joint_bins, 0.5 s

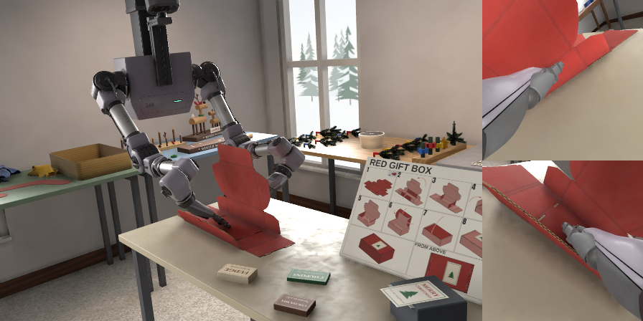R joints 33 -10 63 22 -96 -89, 545 -109 763, 2 -12 -99, -12 98 -12, 30, tips 55 104 74, 30 143 97, 5 154 102, -20 145 97, -44 123 85. L joints 20 9 82 59 -93 -77, 509 182 780, 4 -24 -97, -13 96 -24, 28, tips 56 -104 74, 30 -140 101, 5 -154 101, -20 -145 98, -45 -123 84. Torso joints 442. Base. Camera 1923 -696 1366, -85 48 -23, 51 86 -9

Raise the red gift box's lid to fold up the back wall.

129 128 127 128 128 128 39 128 128 128 128 128 128 128 129 127 128 128 128 128 128 128 98 147 149 139 167 150 76 128 128 128 128 128 128 128 129 129 128 128 128 128 128 128 128 128 128 128
